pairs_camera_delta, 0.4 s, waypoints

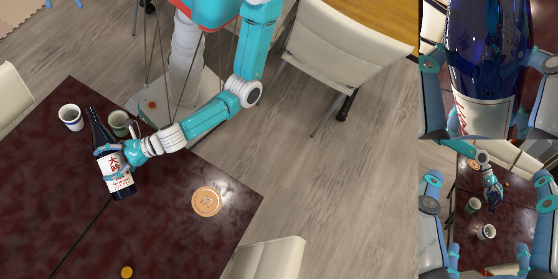R -356 -388 862, 45 89 12, -86 46 -19, 126, tips 0 -73 123, 72 0 123, 0 72 123, -72 0 123. L -299 70 970, -91 35 24, -10 -73 68, 96, tips 0 56 123, 53 0 124, 0 -53 123, -52 0 123. Camera 1737, 12 -41 -91

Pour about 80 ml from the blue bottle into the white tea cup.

R: position x=+0 y=-1 z=+0 rotation rx=-0.1 ry=+0.0 rz=+0.0 | L: position x=+50 y=+4 z=+3 rotation rx=+0.2 ry=+0.0 rz=+0.1 grip=-15 thumb thumb_x=+0 thumb_y=-34 thumb_z=-5 index index_x=-46 index_y=+0 index_z=-13 middle middle_x=+0 middle_y=+46 middle_z=-13 ring ring_x=+44 ring_y=+0 ring_z=-12
